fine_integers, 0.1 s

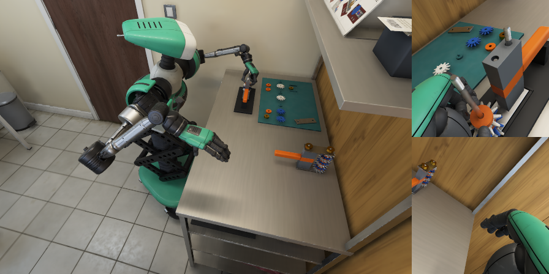R 414 -404 256, 31 1 -95, 95 1 31, 96, tips 15 -12 123, 21 106 124, 4 106 125, -13 107 122, -28 104 102. L 437 380 65, -13 -30 -95, -90 44 -1, 16, tips 17 -25 108, 17 -68 110, 6 -44 67, -10 -42 60, -21 -41 54. Base. Camera 539 -857 815, -21 67 -71, 96 29 -1
41357,-40416,25641,20451,20587,3333,9600,1495,-1206,12306,2111,10566,12424,395,10633,12532,-1254,10669,12162,-2814,10436,10223,43741,38025,6470,15045,-24287,2663,1628,1700,-2479,10782,1698,-6825,11011,630,-4391,6690,-960,-4163,5968,-2137,-4094,5362,0,0,0

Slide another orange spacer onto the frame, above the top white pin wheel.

41340,-40402,25648,20449,20585,3331,9600,1492,-1200,12307,2112,10562,12425,393,10631,12533,-1256,10666,12164,-2815,10434,10224,43621,38013,6373,15021,-24271,2632,5372,1320,310,12406,1382,-10070,12470,630,-4389,7257,-960,-4113,6319,-2086,-4042,5664,-16,-9,1
